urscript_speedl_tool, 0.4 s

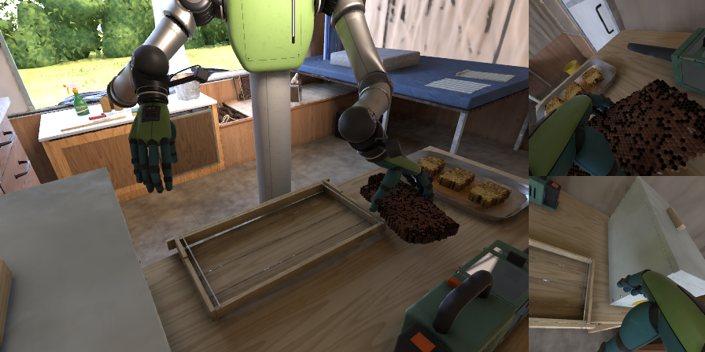R -211 293 545, 0 100 0, 12 0 -99, 96, tips 15 -12 123, 21 106 124, 4 106 125, -13 107 122, -28 104 102. L 292 413 560, 5 99 -14, -98 2 -21, 96, tips 15 23 118, 21 -113 120, 4 -114 120, -13 -114 117, -28 -107 101. Camera 1233, -3 50 87, 100 5 0

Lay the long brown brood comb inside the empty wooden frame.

speedl(in_tool([0.000, 0.000, 0.000, 0.00, 0.00, 0.00]), a=5) # right
rq_move(0) # right
set_thumb([0.000, 0.000, 0.000]) # right
set_index([0.000, 0.000, 0.000]) # right
set_middle([0.000, 0.000, 0.000]) # right
set_ring([0.000, 0.000, 0.000]) # right
set_little([0.000, 0.000, 0.000]) # right
speedl(in_tool([-0.022, 0.150, -0.008, -0.09, 0.01, 0.69]), a=5) # left
rq_move(0) # left
set_thumb([-0.001, -0.001, -0.002]) # left
set_index([0.000, 0.000, 0.000]) # left
set_middle([0.000, 0.000, 0.000]) # left
set_ring([0.000, 0.004, 0.001]) # left
set_little([0.000, 0.000, 0.000]) # left
